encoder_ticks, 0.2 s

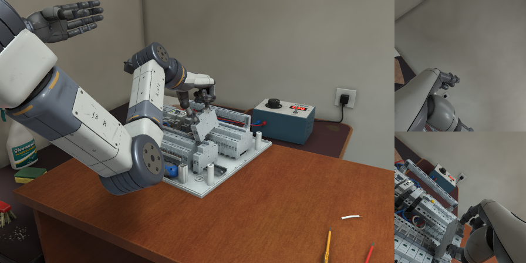R joints 33 14 -25 95 -7 -77 31, 579 -166 148, 25 -16 -95, 95 -14 28, 23, tips 14 23 124, 16 76 125, 6 45 63, -10 43 56, -22 42 51. L joints 10 19 -15 137 8 -40 111, 466 56 394, 51 -85 17, -85 -52 -3, 96, tips 15 12 123, 21 -106 124, 4 -106 125, -13 -107 122, -28 -104 102. Torso joints 572. Camera -150 -567 473, 79 45 -41, 49 -87 0
2418,2210,1758,3133,1963,1168,2406,23,14,23,124,16,76,125,6,45,63,-10,43,56,-22,42,51,2158,2267,1878,3607,2140,1590,3306,96,15,12,123,21,-106,124,4,-106,125,-13,-107,122,-28,-104,102,572

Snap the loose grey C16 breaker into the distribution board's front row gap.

2389,2229,1790,3149,2010,1207,2405,8,19,63,107,23,28,103,6,45,63,-10,43,56,-22,42,51,2158,2267,1878,3607,2140,1590,3306,96,15,12,123,21,-106,124,4,-106,125,-13,-107,122,-28,-104,102,572
